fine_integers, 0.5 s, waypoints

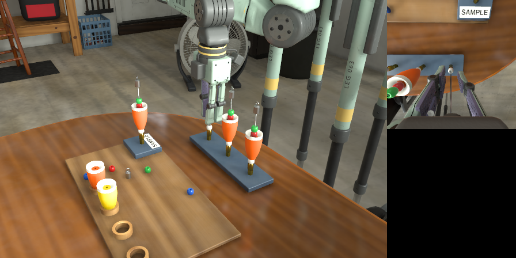R 495 10 851, 1 -1 -100, -10 -99 1, 27. Base. Camera 1004 630 1258, -52 -70 -49, -80 59 1
49491,970,85059,31288,-1603,103,2680,0,0,0

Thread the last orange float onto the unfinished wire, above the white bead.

51692,1099,85494,31295,-1601,105,5211,8,-2,0
